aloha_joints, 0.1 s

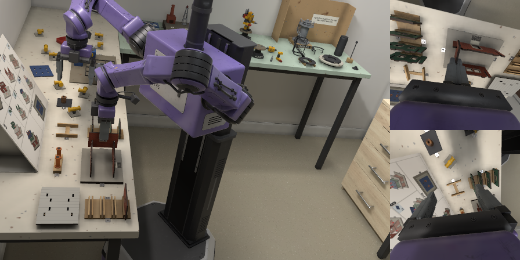R joints 144 70 54 135 -31 -110 42, 348 -236 181, 0 0 -100, -80 61 0, 94. L joints 128 12 61 116 -41 -71 78, 354 -11 89, 0 1 -100, 47 88 0, 3. Torso joints 674. Base. Camera 949 954 863, -61 -59 -53, -76 62 19
[2.226, 0.211, 1.064, 2.020, -0.724, -1.231, 1.355, 0.03, 2.519, 1.222, 0.945, 2.356, -0.548, -1.914, 0.734, 1.00, 0.674, 0.000, 0.000, 0.000]

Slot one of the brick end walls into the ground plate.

[2.202, 0.193, 1.034, 2.024, -0.776, -1.183, 1.357, 0.00, 2.519, 1.221, 0.945, 2.357, -0.548, -1.913, 0.734, 1.00, 0.674, 0.000, 0.000, 0.000]
